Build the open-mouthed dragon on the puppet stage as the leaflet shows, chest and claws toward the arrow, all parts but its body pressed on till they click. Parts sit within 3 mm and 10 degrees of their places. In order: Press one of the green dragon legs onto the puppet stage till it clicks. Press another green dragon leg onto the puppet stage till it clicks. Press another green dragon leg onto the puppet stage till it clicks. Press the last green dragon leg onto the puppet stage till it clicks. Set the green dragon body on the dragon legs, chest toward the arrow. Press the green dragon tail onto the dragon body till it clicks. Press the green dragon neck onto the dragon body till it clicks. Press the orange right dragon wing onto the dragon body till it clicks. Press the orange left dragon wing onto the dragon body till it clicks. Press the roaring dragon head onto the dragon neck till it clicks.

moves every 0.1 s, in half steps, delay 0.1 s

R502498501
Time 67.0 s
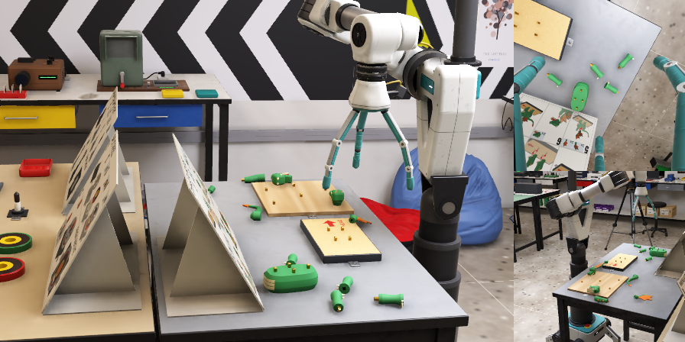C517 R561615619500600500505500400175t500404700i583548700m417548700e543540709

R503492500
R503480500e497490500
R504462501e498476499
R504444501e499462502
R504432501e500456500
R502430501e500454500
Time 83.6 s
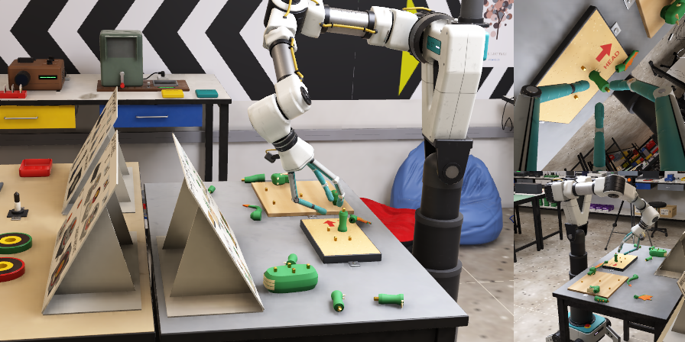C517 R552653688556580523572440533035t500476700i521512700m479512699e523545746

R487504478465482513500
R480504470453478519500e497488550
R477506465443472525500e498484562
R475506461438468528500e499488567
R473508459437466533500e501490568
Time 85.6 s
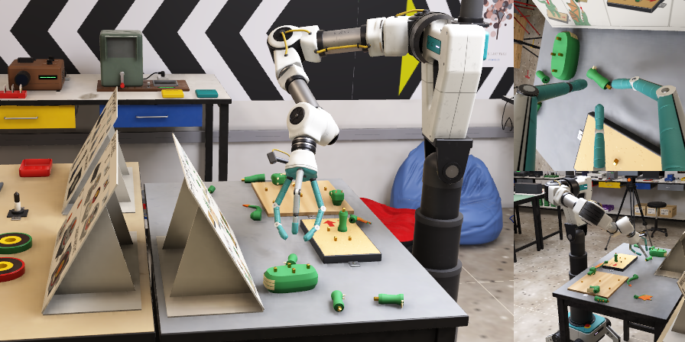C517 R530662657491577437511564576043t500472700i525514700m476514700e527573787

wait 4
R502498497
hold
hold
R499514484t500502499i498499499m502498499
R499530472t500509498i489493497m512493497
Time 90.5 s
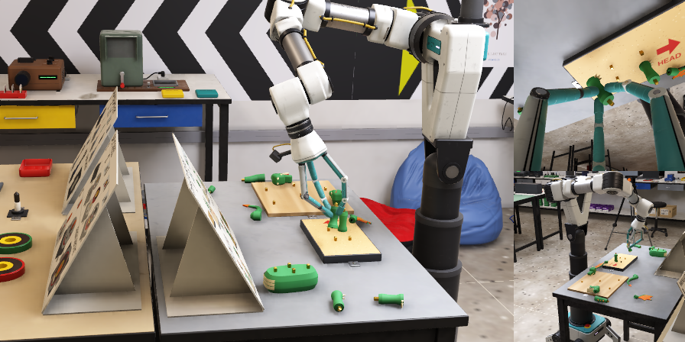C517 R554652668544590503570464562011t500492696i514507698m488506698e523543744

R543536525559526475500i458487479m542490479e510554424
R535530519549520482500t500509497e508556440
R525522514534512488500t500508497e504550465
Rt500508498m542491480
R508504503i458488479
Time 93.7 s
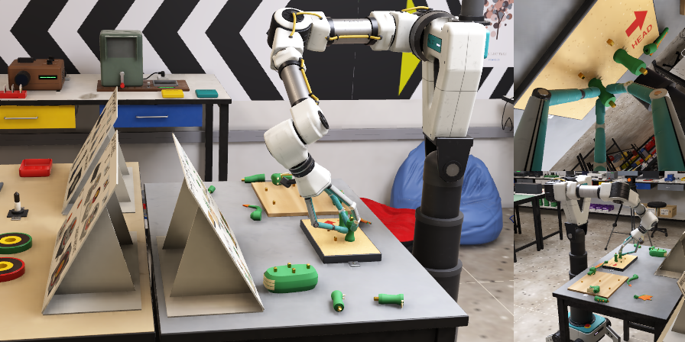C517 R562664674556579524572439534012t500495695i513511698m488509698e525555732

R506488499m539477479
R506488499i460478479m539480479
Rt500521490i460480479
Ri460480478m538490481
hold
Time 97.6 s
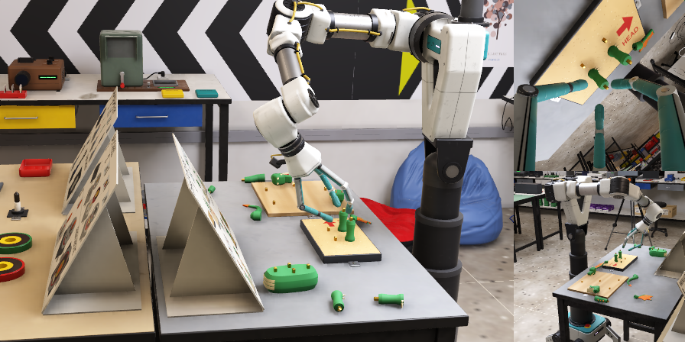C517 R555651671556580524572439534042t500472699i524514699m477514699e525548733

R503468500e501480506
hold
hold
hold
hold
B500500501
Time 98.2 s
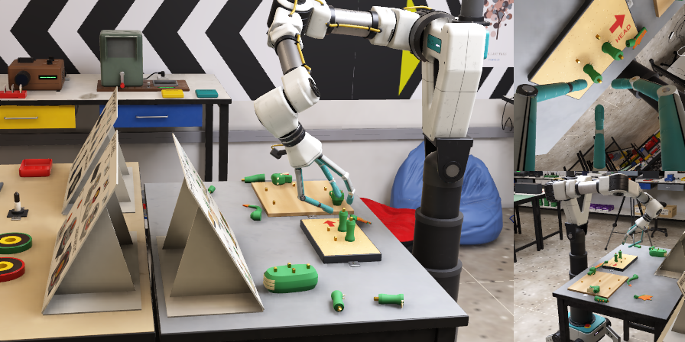C517 R555646672556580524572440534043t500472699i524514699m476514699e525544734

B499500507
B497500518
B495499532
B493499544
B491499555
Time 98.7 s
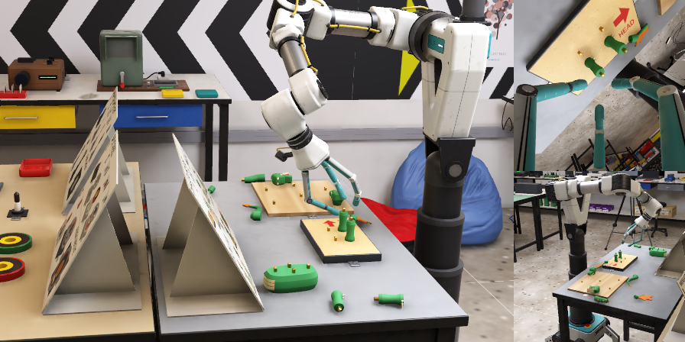C517 R560646666553580529569439540043t500472699i524514699m476514699e525545726

B490499564
B489498572
B489498576
B488498578
B488498577
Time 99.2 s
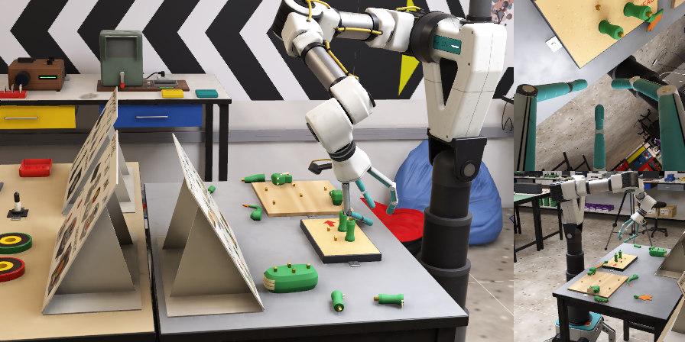C517 R577646653545580541557439555043t500472699i524514699m476514699e528545706

B488498574
B490498568
B491499560
B492499550
B494499538
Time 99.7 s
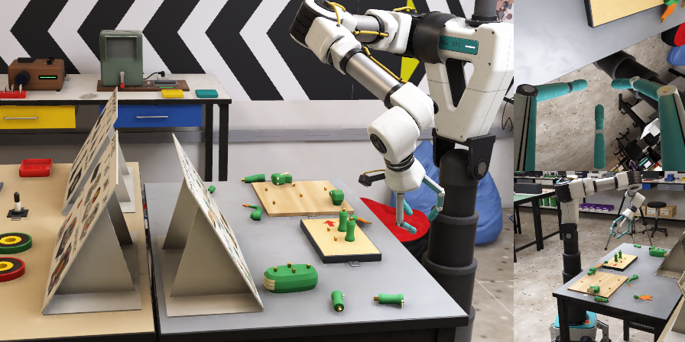C517 R598646644534580551542439568043t500472699i524514699m476514699e538545682

B496499526
B498500512
hold
hold
R495502494501512506500 B500500500
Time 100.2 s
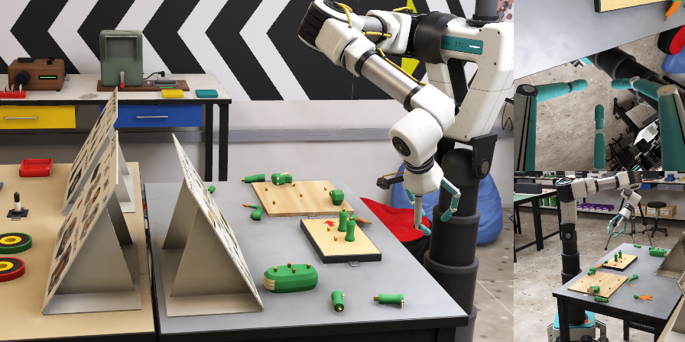C517 R604646643530580552538439570043t500472699i524514699m476514699e542545676

R485504483502526511500
R471510473502546517500e489486512
R459514461503562522500
R451518455506574525500
R448518450507580523500
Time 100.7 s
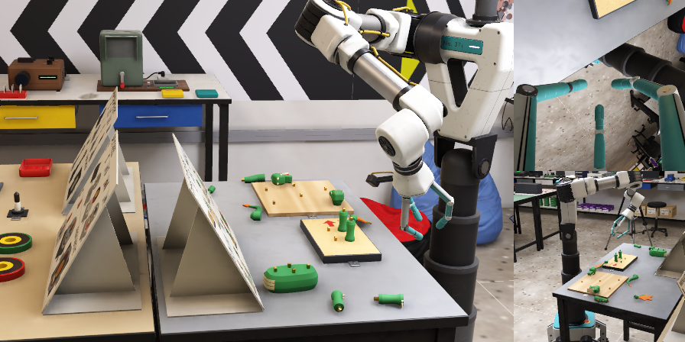C517 R598649637536582544564444553043t500472699i524514699m476514699e540542678

R446520449511584521500e469516524
R446520449511584518500e469516524
R445520450513586515500e466526525
R446520449515586514500e465530529
R445520450518586509500
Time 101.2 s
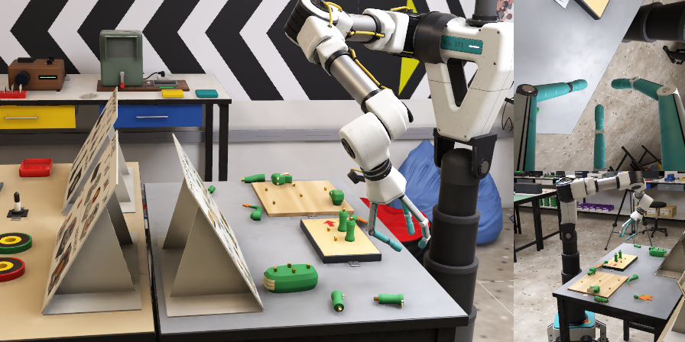C517 R588653627546584529586450508043t500472699i524514699m476514699e535544682

R446522449521586506500e471544525
R446522449522584501500e476542522
R448522450523584500500e473548525
R446520449525584497500e479554521
R448522450528584493500e484552518
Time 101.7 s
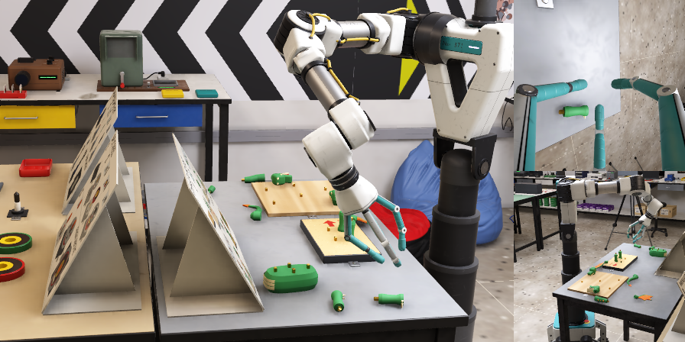C517 R578657615555583511576456452043t500472699i524514699m476514699e530551687

R448522450527582491500e488556513
R451522452527576488500e491554516
R459518461524564488500e494550511
R467514470518548489500e500538503
R482506481510530493500
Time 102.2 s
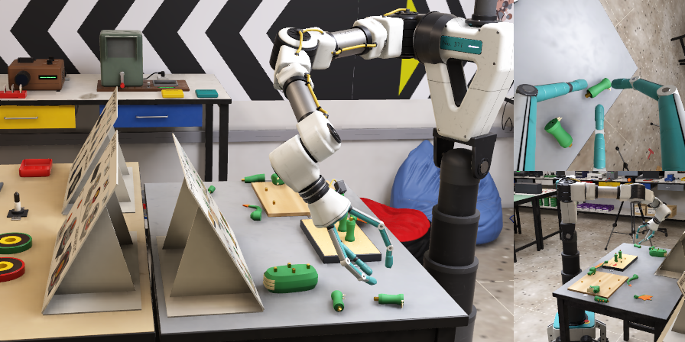C517 R568661605563578495537465414043t500472699i524514699m476514699e527562690

hold
hold
R503498500
hold
hold
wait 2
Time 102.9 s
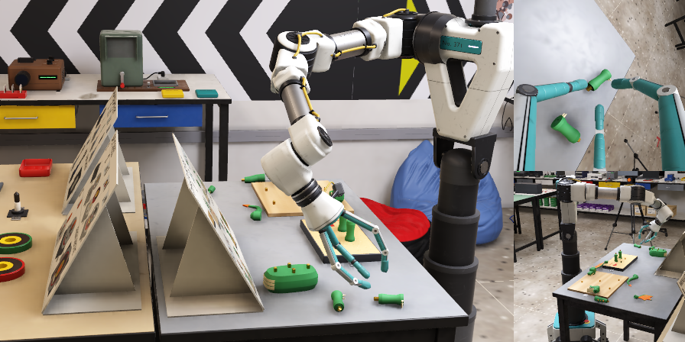C517 R566662603564576492527467410043t500472699i524514699m476514699e527564691

R504498501
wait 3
R516514499t500502500i498499500m502499500
R528530499i496498499m504497499
R541544496t500512497i485491496m516491495
R544548495t500500501i500500501m501499500
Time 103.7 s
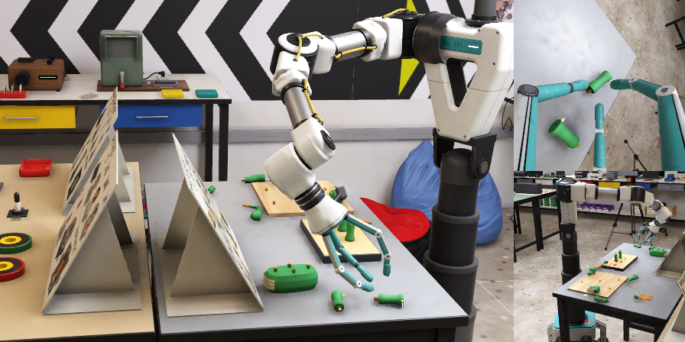C517 R568665603564576492527467410036t500474699i521512698m479512699e527565690

R539544495t500509498i490494497m511494497
R532534497t500498502i503502503m497502503
R522522497t500503501i499499502m500500502
R513512500t500501502i500500503m499500503
Rt500505500i496498500m503498500
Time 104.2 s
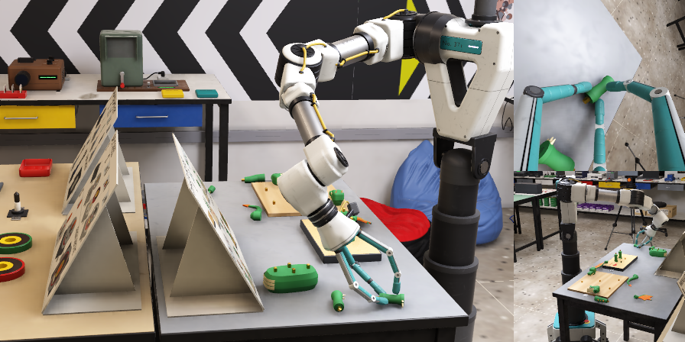C517 R575672602564576492527467410024t500480700i516509700m485509699e530570688

R503502500t500506500i495497500m504497500
R503502500t500507498i491495497m508495497
Rt500507497i488493496m510493496
Rt500507497i488493495
Rt500508497i486493495m510493496
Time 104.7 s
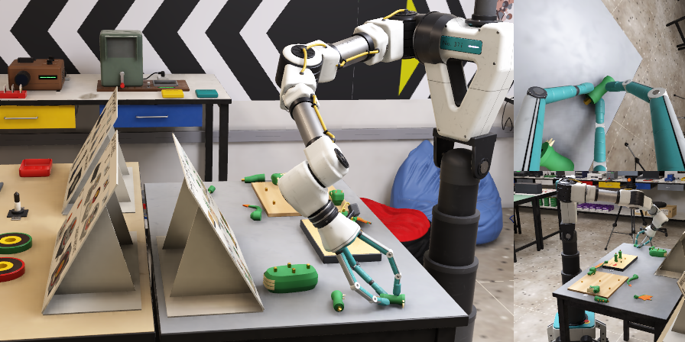C517 R575672602564576492527467410020t500483699i515508700m487508699e530571688

R502492501t500509497i485493494m511492495e502492494
R503480502t500510497i485492495m513491495
R502466501t500511497m514490494
R502452501t500512496m516488493
R503446500t500514495m517486492
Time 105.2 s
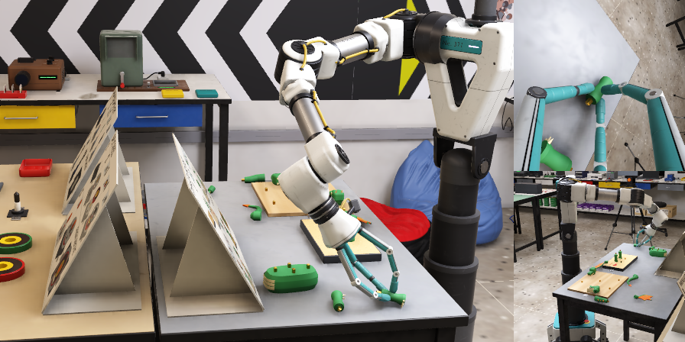C517 R575669602564576492527467410013t500484699i507504697m488509699e530569688

R503448500t500515495m518484491
R503462500t500515495i490494496m519483491
Rt500516494i488494495m520481489
Rt500517494i487493495m521480489
Rt500518493i486493494m522479488
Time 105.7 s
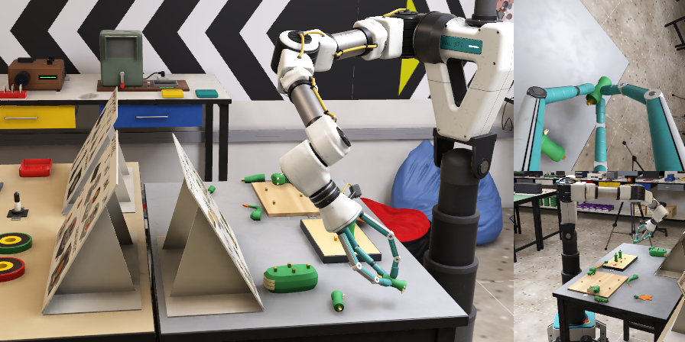C517 R575662602564577492527467410012t500485698i507504697m488509699e528563690

Rt500519493i485492494m523478487
Rt500520492i485492493m523477486
R502488507506504499500
R498472519513512500500e486484515
R492446537526524499500t499520493i486492494m523475486e474458531
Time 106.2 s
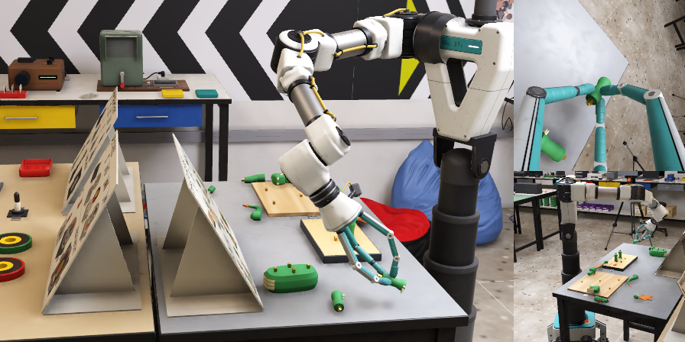C517 R575661603564576492526468409012t500485698i506504697m488509699e527563690

R486418558537536501500e463428545
R482396574549548502500t499520493i487493495e458414561
R480384585556554502500t499522492i486493494m525474485e460406573
R477390593560560503500t499525490i482491492m529472482e462416577
R476404597563564503500t499528488i479489490m532470479e469420577
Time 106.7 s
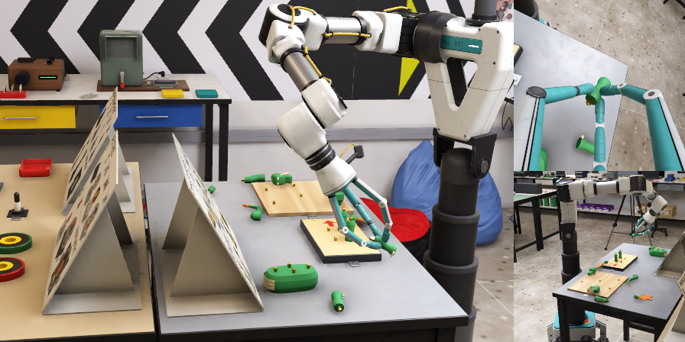C517 R571644615562579496499496400011t500485698i506504697m488508699e520549699

R475428599565566504500t499529487i478488489m534469477e472440577
R475452599565568504500t499529488i479489490m533469478e477452570
R475474599565568507500t499527489i480489490m531469479e478468569
R474486601564568508500e482470564
R475494602564568511500e480484565
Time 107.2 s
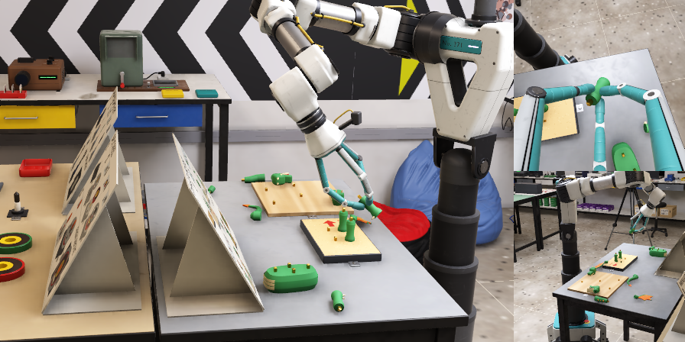C517 R565633636559581503454536419011t500485698i505504697m488508699e515535715

R477496600564570511500t499527489i481490491m531468478e485478566
R477500600563570513500e484488568
R475500599562570514500t499527489i482490492e489482564
R475510599561570516500e486494568
R475524599559570518500t499524491i487493495m528469481e488498562
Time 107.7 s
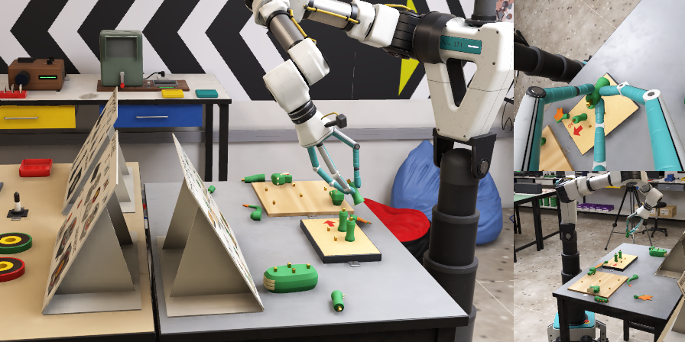C517 R559633659555583511420556477011t500485698i505504697m488508699e511530731

R475546599559570518500t499521492i491495496m524472483e485516559
R475568599558570519500t499519494i494497498m522475486e483534555
R475586599557570521500t499522492m524474484e482548549
R477598596556568522500t499522492m526473483e482562547
R480592585549560522500t499522491e485562543
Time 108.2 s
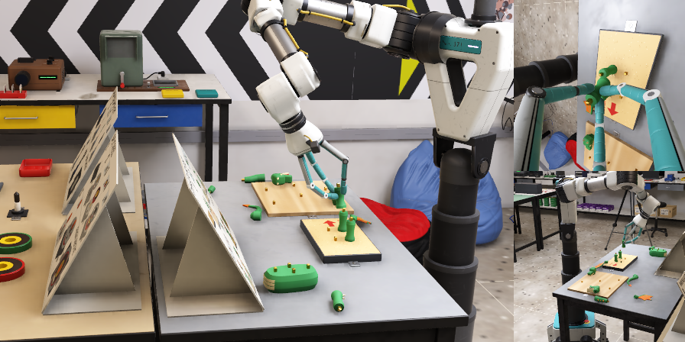C517 R553644677552583518417545533012t500485698i506504697m488508699e509534741

R486576568539548517500t499522491e488560536
R490552546526532512500t499522491e491548531
Rt499522492
R500510510506508505500t499522492
Rt499522492
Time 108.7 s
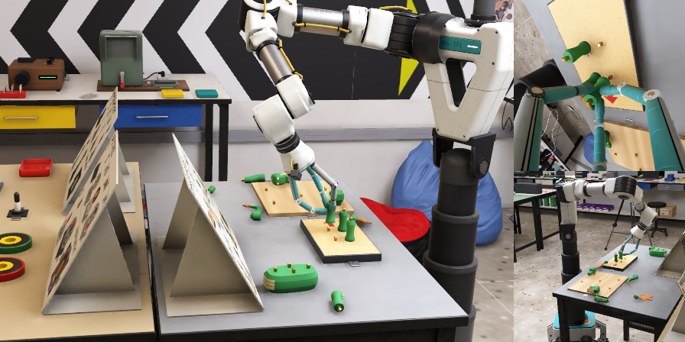C517 R550657689550583523426527562012t500485698i506504697m488508699e506545747

Rt499522492
Rt499522492
Rt499522492
R503500500498500503500t499522492i494497498
R503502500498500506500t499522492
R503506500497500508500t499522492
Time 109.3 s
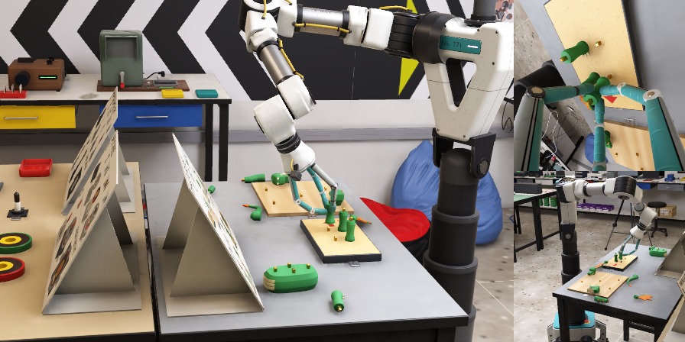C517 R550658689549584523426525563012t500485698i506504698m488508699e506545748

R504508498497500508500t499522492
R503510500t499522492
R503512500t499522492
R503516500t499522492
R503516500t499522492
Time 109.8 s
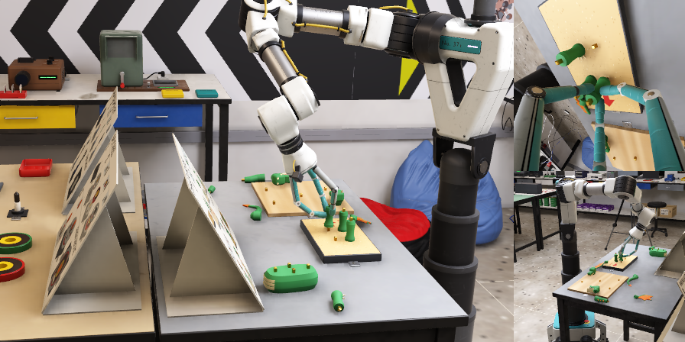C517 R550660689546586521426524562012t500485698i506504698m488508699e506545748

R503512500t499522492
Rt499522492
Rt499522492
Rt499522492
Rt499522492
Rt499522492
R503502500t499525491i492495497m528471481
R503510500t499525490m529470480
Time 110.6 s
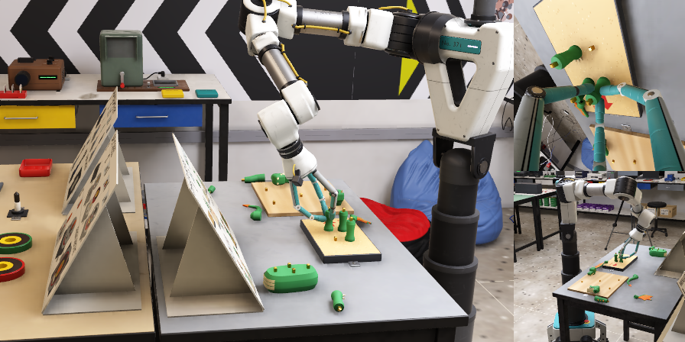C517 R550662689546586521426524562012t500485698i506504698m488508699e506546747

R503518500t499526490
R503522500t499526490i492496497
Rt498529489i489494496m532468478
R504510501t498532486i486492494m535467476
R504498501i468481480m540477478
